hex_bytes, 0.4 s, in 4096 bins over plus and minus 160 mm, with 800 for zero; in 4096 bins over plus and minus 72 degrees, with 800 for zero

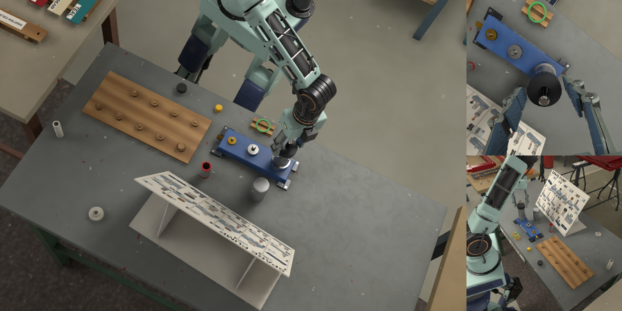R 315 1327 627, -1 100 0, 91 1 41, 64. Base. Camera 1495, 11 91 40, 99 -12 0

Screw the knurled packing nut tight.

805801803801804256887800800800
